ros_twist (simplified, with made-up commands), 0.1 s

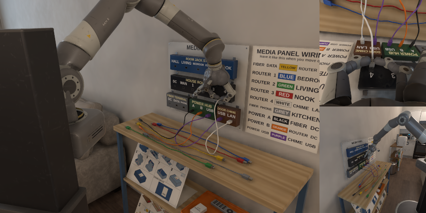R 592 -473 225, 34 -17 -93, 49 87 3, 8, tips 0 -17 158, 30 126 156, 0 14 160, -30 114 166. Base. Camera -561 -465 582, 92 23 -33, 23 -97 -3

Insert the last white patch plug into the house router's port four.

twist: {linear: {x: 0.019, y: -0.013, z: 0.000}, angular: {x: 0.00, y: 0.00, z: 0.00}}
gripper: {position: 0.000}
thumb: {thumb_x: 0.000, thumb_y: 0.000, thumb_z: 0.000}
index: {index_x: 0.000, index_y: 0.000, index_z: 0.000}
middle: {middle_x: 0.000, middle_y: 0.000, middle_z: 0.000}
ring: {ring_x: 0.000, ring_y: 0.000, ring_z: 0.000}
cmd_vel: {linear: {x: 0.000, y: 0.000}, angular: {z: 0.00}}
